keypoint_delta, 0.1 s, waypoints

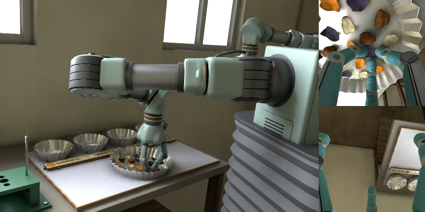R 346 209 1183, 0 100 0, -95 0 -32, 142, tips 0 -82 147, 71 41 147, -71 41 147. L 6 439 943, 0 100 0, 100 0 6, 16, tips 0 16 146, 14 -8 146, -13 -8 146. Base. Camera 468, 2 24 97, 100 -9 0

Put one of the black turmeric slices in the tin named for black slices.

R500500500499500500499500500 L499491500485500500515500502t500495498i494503497m505503497 B500500500
